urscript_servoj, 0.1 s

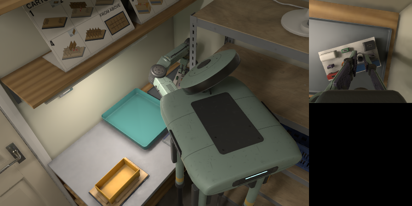R joints -21 107 96 81 -93 -86 -97, 828 -176 92, 22 12 -97, 60 -80 4, 18. Torso joints 618. Base. Camera -563 380 1300, 68 -15 -71, -30 -95 -9
servoj([-0.3604, 1.8681, 1.6740, 1.4216, -1.6275, -1.5060, -1.6988])
rq_move(216)
set_torso([0.618])
set_base([0.000, 0.000, 0.0000])

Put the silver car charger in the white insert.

servoj([-0.3599, 1.8529, 1.6819, 1.4268, -1.6136, -1.4957, -1.7053])
rq_move(224)
